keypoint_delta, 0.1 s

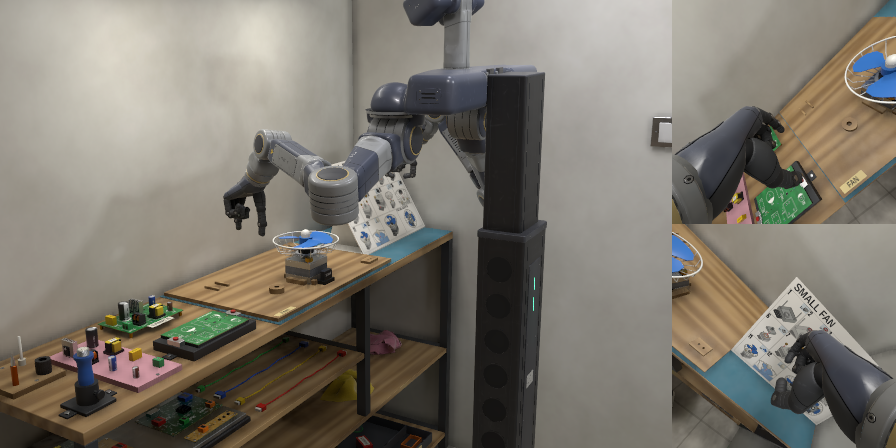R 185 426 2232, -1 100 -1, -93 0 37, 14, tips 17 27 106, 17 68 108, 6 44 74, -10 41 66, -22 39 60. L -212 435 1713, 0 100 0, 72 0 -70, 48, tips 15 -4 125, 15 -89 126, 7 -44 74, -10 -41 66, -21 -39 59. Base. Camera 1476, 0 24 97, 100 2 0

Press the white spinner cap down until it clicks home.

R500500500504500499496500502t500500500i500500500m500500500r500500500l500500500 L491501482494499501502499496t500500500i500500500m500500500r500500500l500500500 B500500500
